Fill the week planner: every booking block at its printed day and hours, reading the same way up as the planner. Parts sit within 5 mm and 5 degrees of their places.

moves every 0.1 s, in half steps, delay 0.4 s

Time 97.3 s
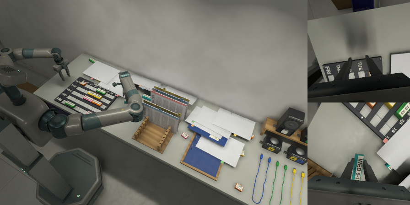C550 R448823524500600499498501600035e476751444 L307823589500600500548500588054e226748564

R371500537501516502500e452506589 L455498523
R371500535500516500500
R371498535500516500500 L491496504
R371498535500516500500
R371498535502516500500
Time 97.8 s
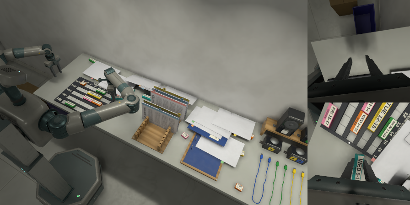C550 R423823531500600499509501600035e470752458 L290823598500600499548500588054e216747558

R371498537502516500500 L500498498
R371498537502516500500
R371498537500516502500e413506583
R371498535500516502500e410502578
R373496536500516500500
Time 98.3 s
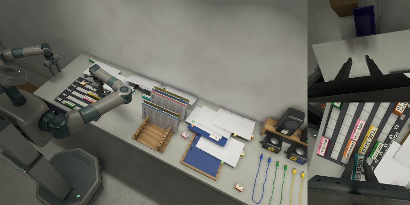C550 R393823540500600500522500597035e453754481 L288823599500600500548500588054e214747558

R371496535502518500500
R371496535502516500500
R371498535502516500500
R373500536502516500500
R378504533502516500500
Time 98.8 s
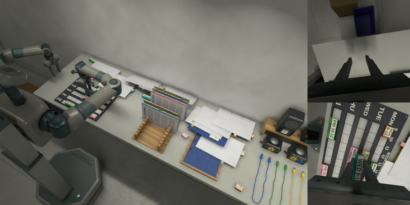C550 R365823548500600499534501594035e433754498 L288823599500600500548500588054e214747558

R398514527502514500500e401506539
R422526521502510500500
R456532511
R478532505
R494528500
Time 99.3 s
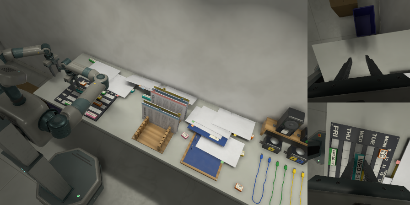C550 R340823555500600499544501590035e414756508 L288823599500600500548500588054e214747558

R499520498
R500512498
hold
hold
hold
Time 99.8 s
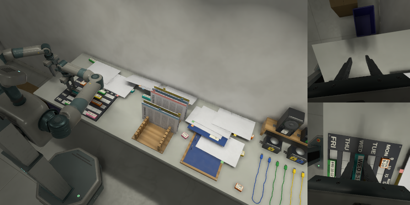C550 R332830557500600500547500588035e403759511 L288823599500600500548500588054e214747558

hold
hold
hold
R503498495 L503496495
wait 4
R503500495500502500500 L500498498
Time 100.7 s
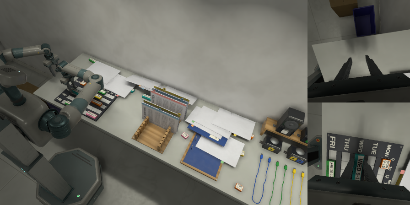C550 R332831557500600500547500588035e404760510 L288823599500600500548500588054e214747558

R505504495
R505510495
R503514495
R506512493
R508508492
R508508494
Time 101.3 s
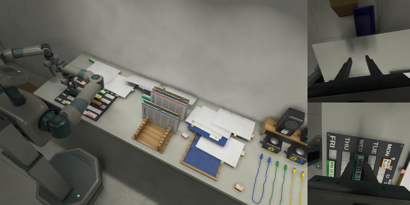C550 R333832557500600500548500588035e404761510 L288823599500600500548500588054e214747558

R505510495
R500512498
R498512500
hold
hold
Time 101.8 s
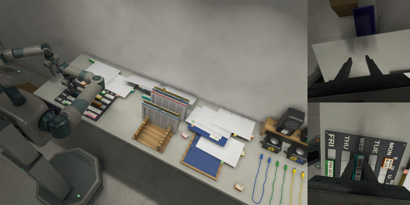C550 R334835556500600500548500588035e406763509 L288823599500600500548500588054e214747558

hold
R500498498
hold
hold
R500498498500500500519
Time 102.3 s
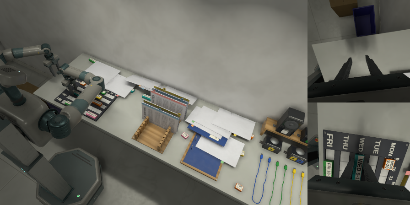C550 R334837556500600500548500588035e405764509 L288823599500600500548500588054e214747558

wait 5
R501492496
R501482496
R503462497 L506498500
R506438500 L516498502
R524424504 L535496507
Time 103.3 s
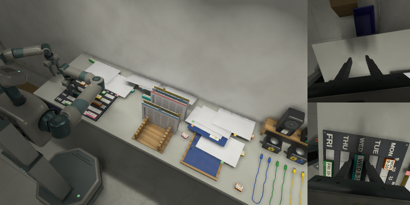C550 R334837556500600499548501588054e405764510 L288823599500600500548500588054e214747558

R555424510500502500500 L558496515
R589440517 L583496521500502500500
R616456522e570468477 L606498529
R630470525500502500500 L623496534e620500547
R636474527 L631496536502502500500
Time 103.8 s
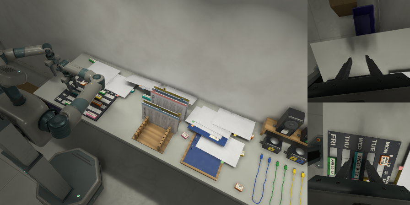C550 R337825557500600500548500588054e408757510 L293823601500600500548500588054e219748560

R636476525500502500500 L633494536502504499500
R638474527 L633494536502504499500
R638476527500502500500e556482467 L633496538
R638478527e549482469 L633498538502502500500
R638478527500502498500e542480474 L625498534
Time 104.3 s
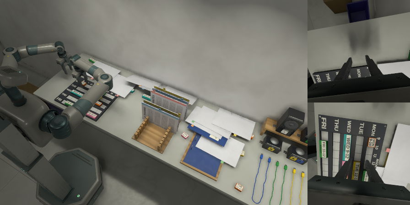C550 R364818563500600500549501587054e424752503 L318823609499600499549501587054e243748570

R636480525500502498500e538482475 L610498528502502499500
R636476527 L585496522502502499500
R636474527502504499500 L560494517
R626476524 L535496509
R614480521 L518498503
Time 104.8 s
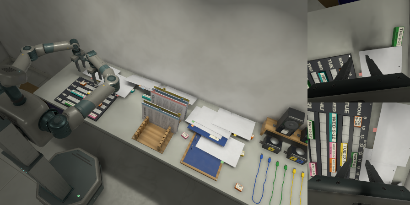C550 R393814570500600499550501586054e436748497 L345823617499600499550501586054e273748573

R589484517
R563488510 L500498498
R538492506
R518494501
hold
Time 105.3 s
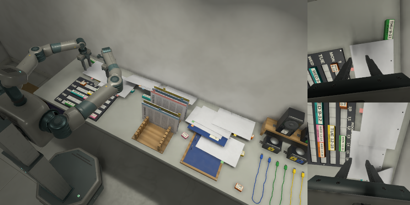C550 R417810576499600500552501586054e440746493 L353823620500600500551500586054e282748573

R500496498500500500500
hold
R499498498
hold
hold
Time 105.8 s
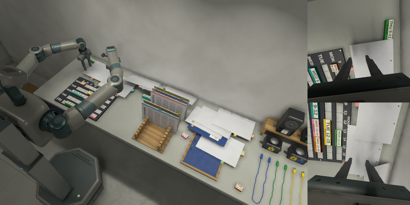C550 R424809577500600500552500586054e441745493 L353823620500600500551500586054e282748573

hold
R499500498
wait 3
B501501500
B507506501
B518514501
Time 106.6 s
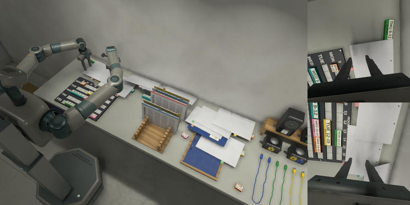C550 R424809577500600500552500586054e440745493 L353823620500600500551500586054e282748573

B528523502
B533528503
B533528503
B527522502
B515512501
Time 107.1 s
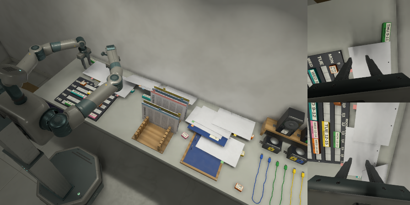C550 R423808583500600500552500586054e439745498 L352821625500600501551500586054e281748577

hold
hold
hold
hold
R497504505
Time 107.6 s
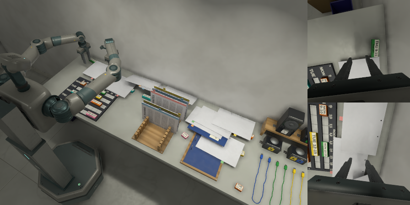C550 R417809602500600499551501586054e436745518 L346823644500600500550500586054e275748596

hold
hold
hold
hold
hold
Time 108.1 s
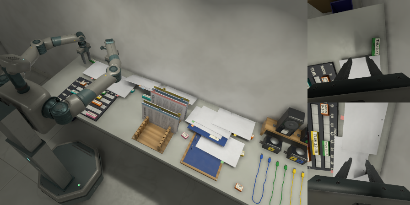C550 R418809602500600499551501586054e435745518 L347823644500600500550500586054e276749595

hold
hold
R499506496 L499504496
R499518496 L499514496
R499542496 L499534498
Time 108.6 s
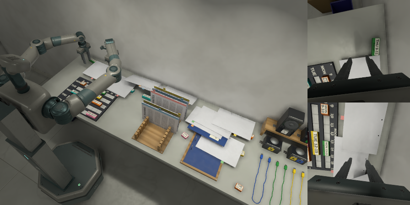C550 R418809601500600500551500586054e435745518 L347823643500600500550500586054e276748595

R500564498 L500550498500502500500
R499586498 L500560498
R499598498 L499558498
R499594498 L499546498
R499580498 L499532496
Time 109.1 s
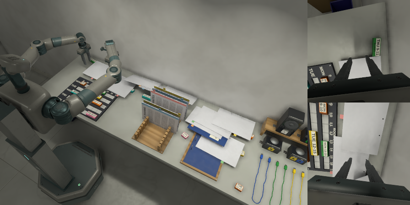C550 R418815601500600500551500586054e435748517 L347828643500600500550500586054e277751595

R499558498502500499500e488530505
R499540496 L501506496
R499520498 L506500493
L510498492
R496502499 L513498489
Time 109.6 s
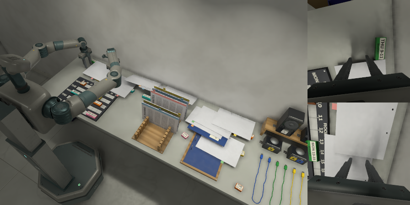C550 R418834601500600500551501586054e434759517 L347837643500600500551500586054e277756595

R491500502 L513498489
R489500503501500502500 L513498489500500498500
R484500506 L516498487499500496500
hold
hold
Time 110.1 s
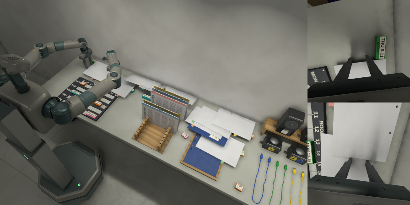C550 R418836601500600500551500586054e434760517 L348837642500600500551500586054e278757594

R484494506 L516492487
R484486506 L516484487
R484472506 L516470487
R483460504 L516460487
R483458504 L516458487
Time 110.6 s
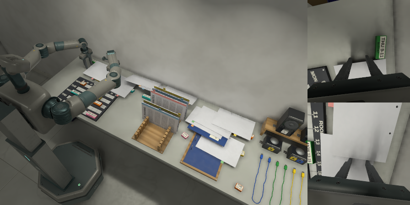C550 R418836601501600500551500586054e433760518 L348837642499600500551500586054e279757594

R483466504 L516466487
L516478487
R484488506
hold
R483492504
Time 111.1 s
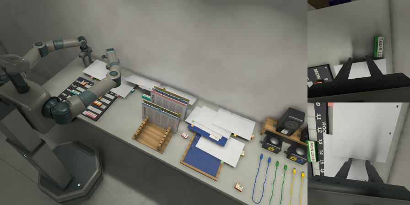C550 R418831601502600500551500586054e434757518 L348832642499600501551500586054e278753595

hold
hold
hold
R476494504 L510494486
R467494502 L500494484
